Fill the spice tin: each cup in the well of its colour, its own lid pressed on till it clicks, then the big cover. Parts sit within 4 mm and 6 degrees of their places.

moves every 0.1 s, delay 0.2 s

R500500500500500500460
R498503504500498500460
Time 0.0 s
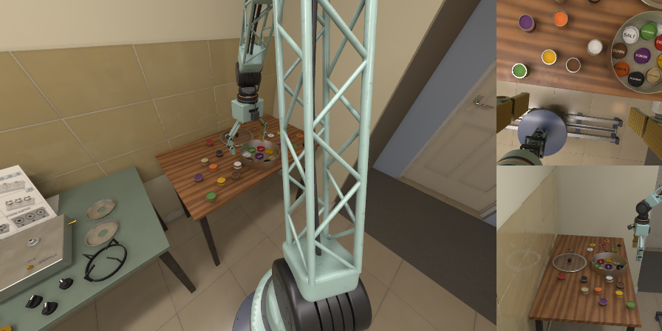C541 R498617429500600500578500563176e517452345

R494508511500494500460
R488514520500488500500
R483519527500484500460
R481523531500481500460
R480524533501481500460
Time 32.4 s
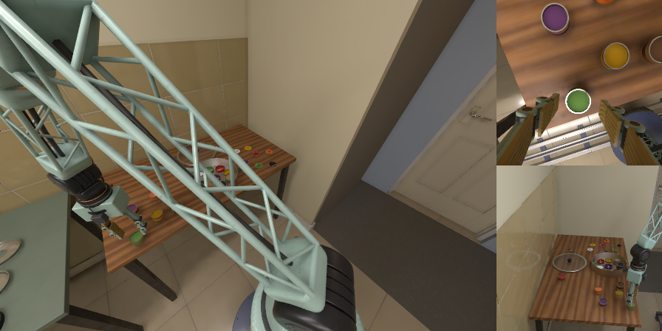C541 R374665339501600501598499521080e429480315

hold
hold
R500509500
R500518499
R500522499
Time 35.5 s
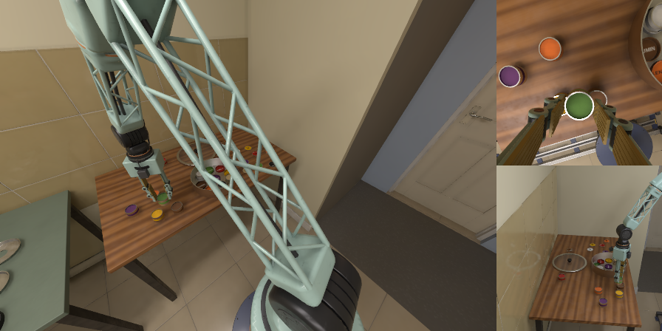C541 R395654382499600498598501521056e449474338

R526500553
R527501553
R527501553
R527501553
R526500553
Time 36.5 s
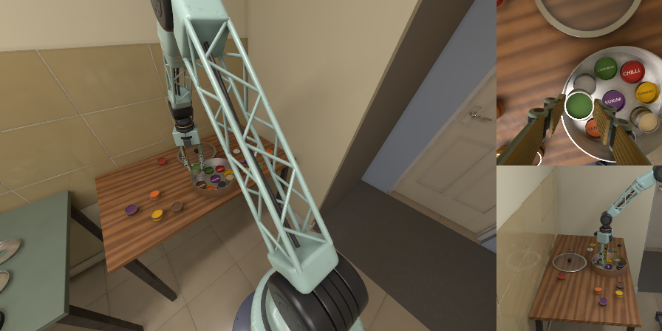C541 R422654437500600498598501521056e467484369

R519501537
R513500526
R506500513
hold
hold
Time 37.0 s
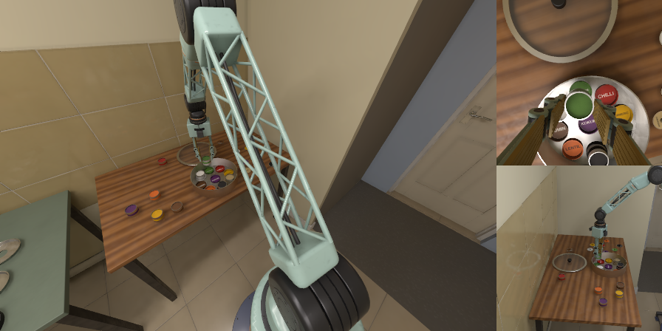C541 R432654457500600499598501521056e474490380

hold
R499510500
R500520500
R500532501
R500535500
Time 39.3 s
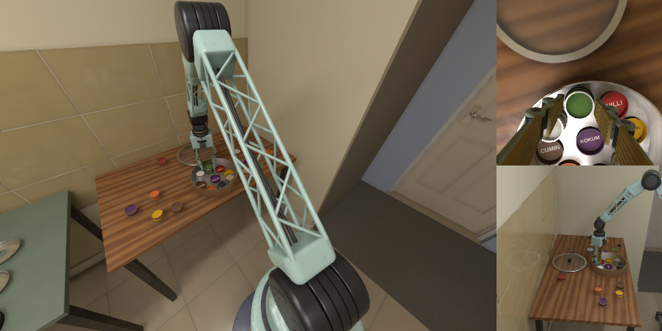C541 R432671457500600500598500522062e471499386

R483465503500504500500
R470474506499504500500
R457487510499505499500
R450495511499505500500
R446500512500505500500
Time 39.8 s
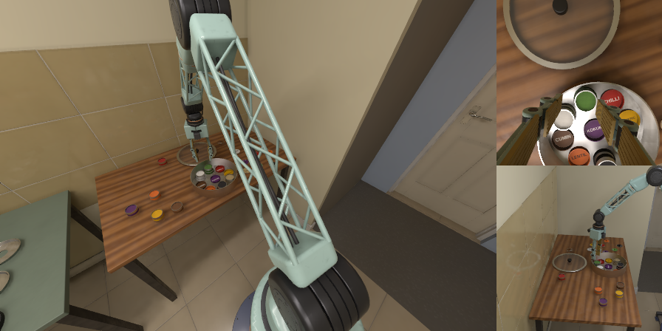C541 R424655459500600500599500516079e468495381

R446501512500506500500
R445501512501506501500
R446502512501505501500
R446501511501505502500
R446502511501506502500
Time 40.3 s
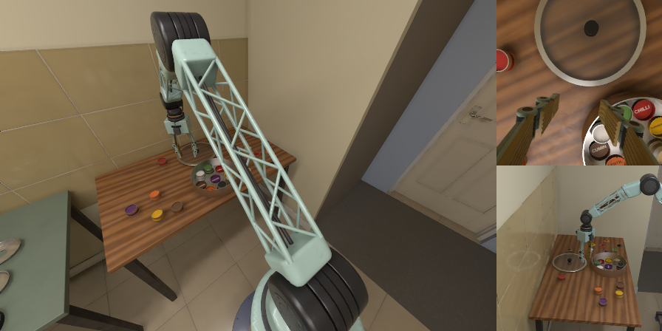C541 R399654464501600499600499506080e455507383

R446503511501506502500
R446505512501505502500
R446508512502505502500
R448510512502506502500
R452516511501505501500
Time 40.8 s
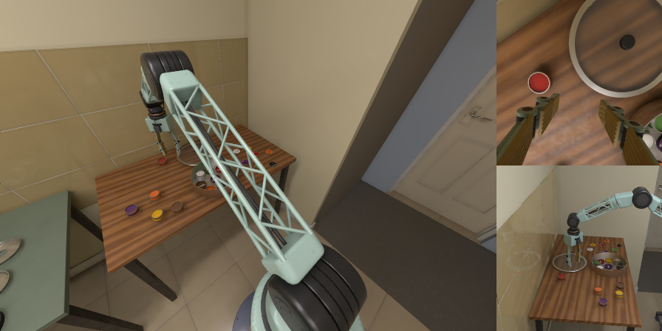C541 R368655471501600499600499496080e437533387

R459522509501504501500
R472524506501504502500
R485520504
R493513503
hold
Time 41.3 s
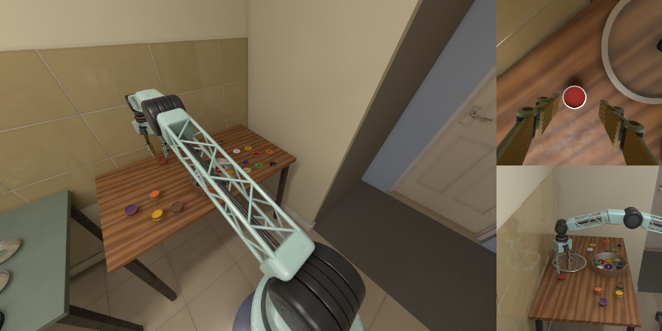C541 R349663475502600499599498487080e426561390

R499501500501501501500
hold
hold
R500509500
R500518500
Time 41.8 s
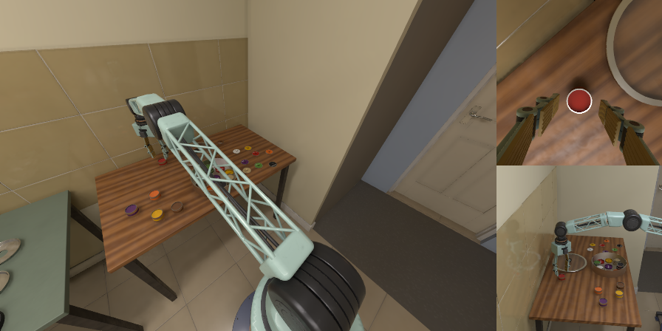C541 R348666475500600500599500486080e426561390

R500523500
R500518500
R500508500
R500503500
hold
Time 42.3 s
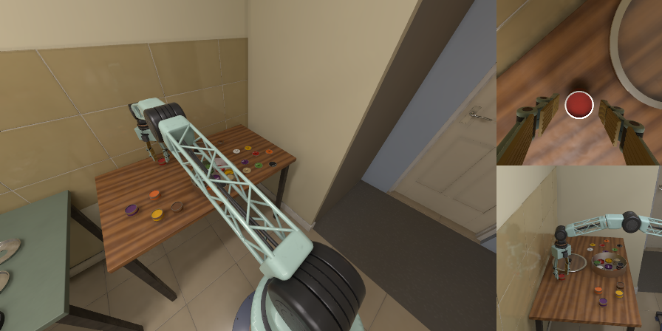C541 R348673475500600500599500486080e425564390

R500500500500500500460
R500500500500500500460
R500500500500500500460
hold
R499501500500500500467
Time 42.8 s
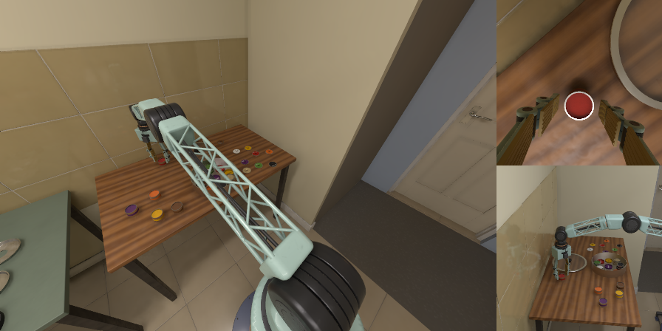C541 R348674475500600500599500486080e425564390

R500500500
R500500500
hold
hold
hold
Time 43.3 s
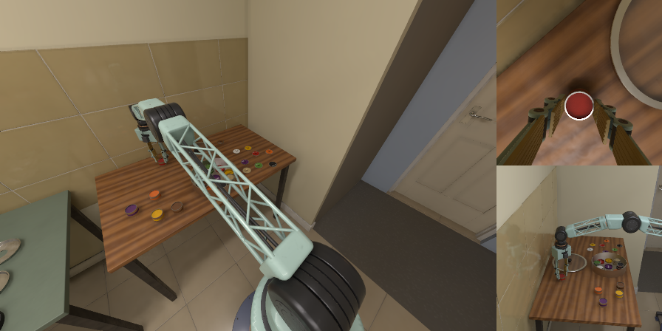C541 R348674475500600500599500486055e425564390

hold
R500491500
R502481500
R511468498500502500500
R522463497500504500500
R535465495500505500500
R543473494499505500500
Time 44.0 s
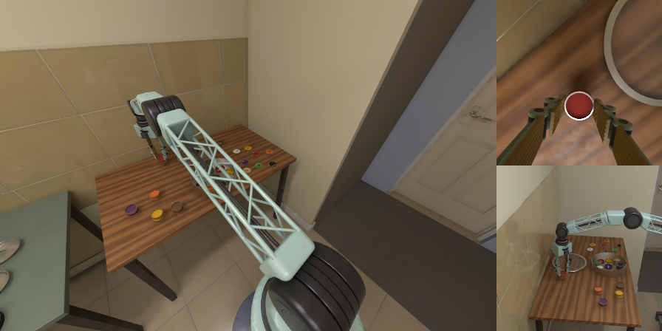C541 R352663475500600501599500483055e429551389

R550483493499506499500
R554489493498506499500
R556493492498506499500
R557496492498507498500
R556498492499507498500
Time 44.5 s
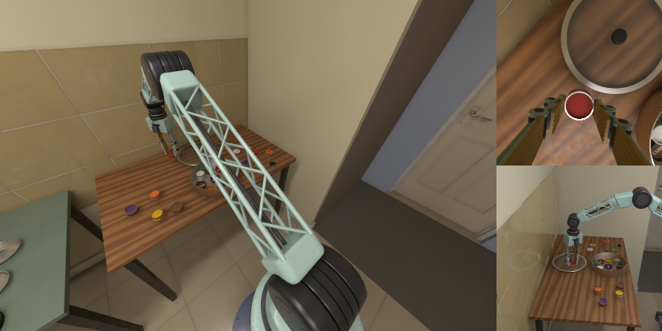C541 R378655471498600501596502473055e445520386

R556499492499506498500
R557499492499506498500
R557500493498506498500
R556500493498507498500
R556500493498507498500
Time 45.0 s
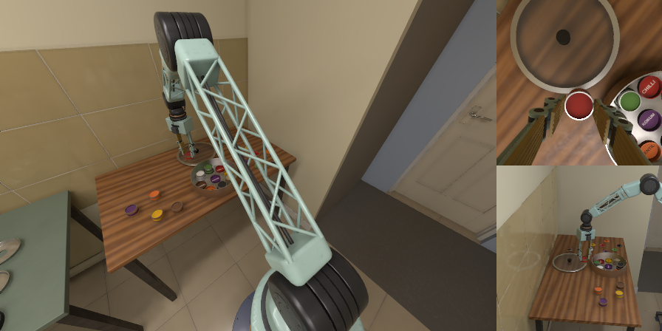C541 R408654467499600501592502462055e461503384

R557499492499506498500
R556499493499506499500
R554500492499506499500
R551499493499506498500
R541499495499505498500
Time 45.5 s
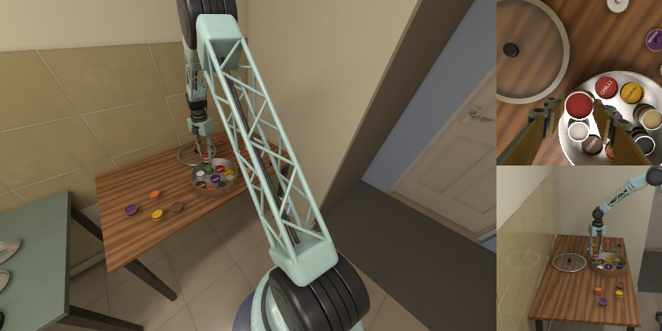C541 R434654463498600501588502452055e475493383

R529499497499503498500
R515501498
hold
R500500501
hold
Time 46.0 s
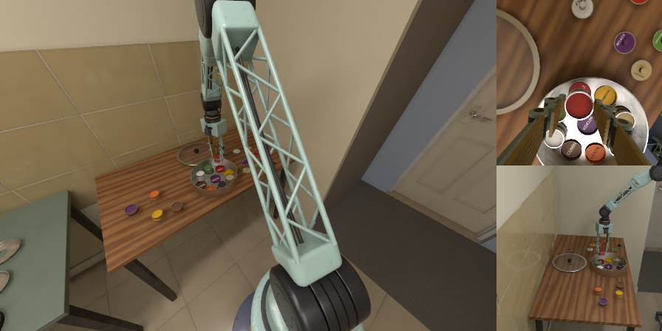C541 R450654461499600500585501447055e485488383

R500500500
hold
R500503500
R500512500
R500523500
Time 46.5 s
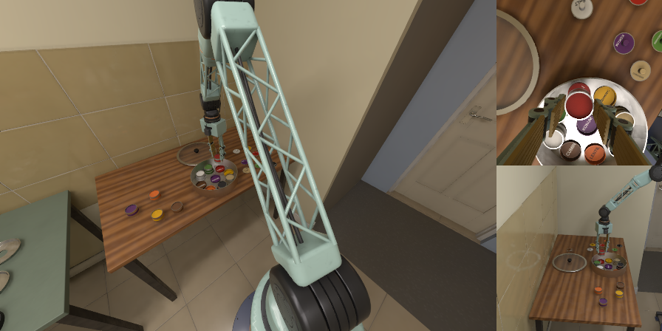C541 R450654461500600500585500447055e484488383

R500533500
R500534500
R500527500
R500516500
R500511500
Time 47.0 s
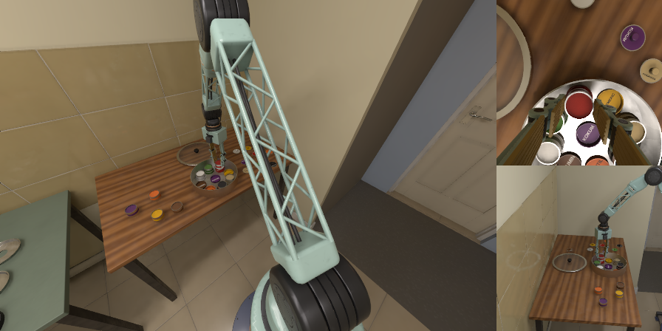C541 R450669461500600499585499447055e482497390

R500509500
hold
R500500500
hold
hold
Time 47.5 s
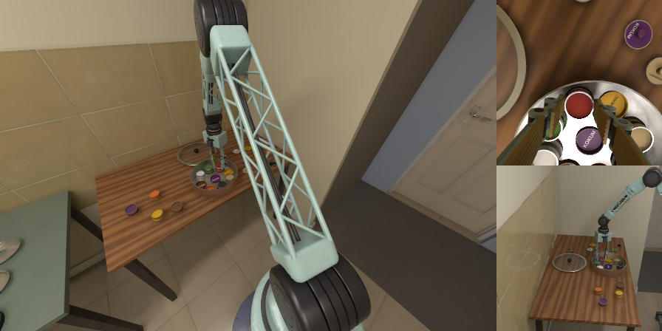C541 R450673461500600500585500447055e481498391

R500500500500501500510
R500500500500501500506
hold
hold
hold
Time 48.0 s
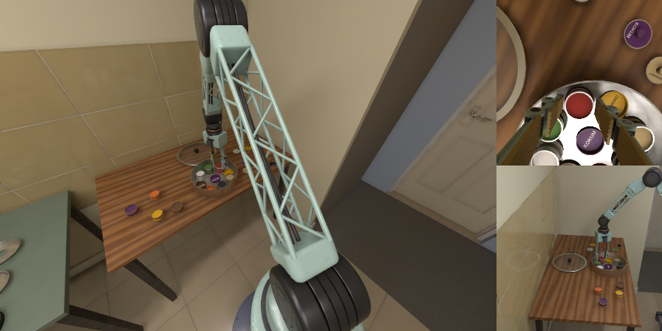C541 R450673461500600500584500446062e481499391

hold
R500491500
R498483499
R489476492
R478477484500500500519
R466482476
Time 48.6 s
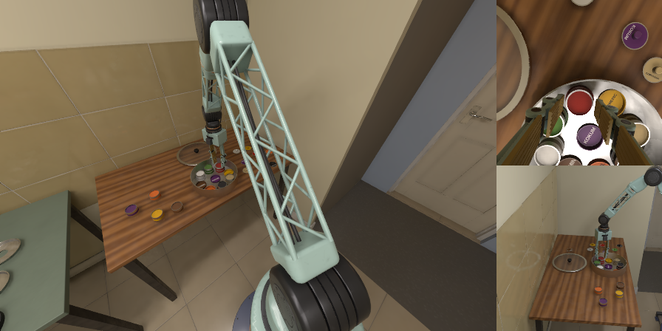C541 R450668461500600500584500446062e481496390

R459487470
R454494468
R454496467
R454498468
R454500468
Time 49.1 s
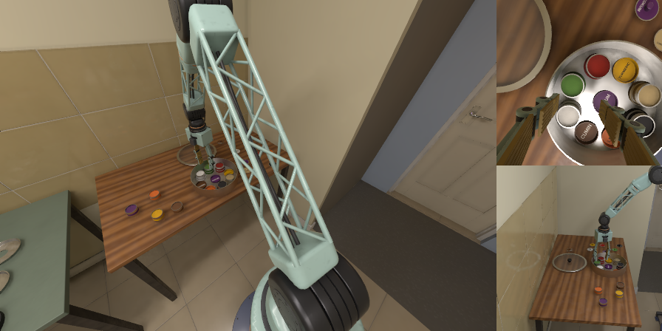C541 R428660445500600501584500446081e469489376

R454500467
R455501467
R455501468
R455500468
R454500468
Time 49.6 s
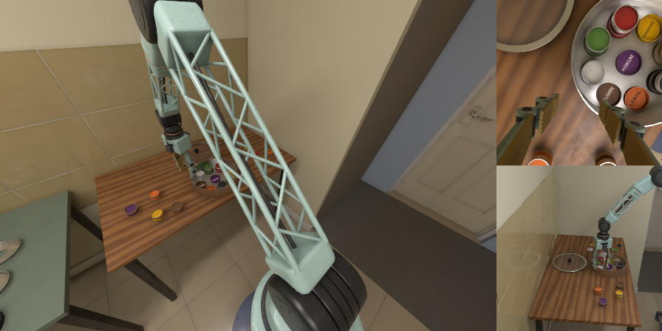C541 R406661429501600501584500446081e457489368

R454501467
R454502467
R455502468
R457504470
R461508472
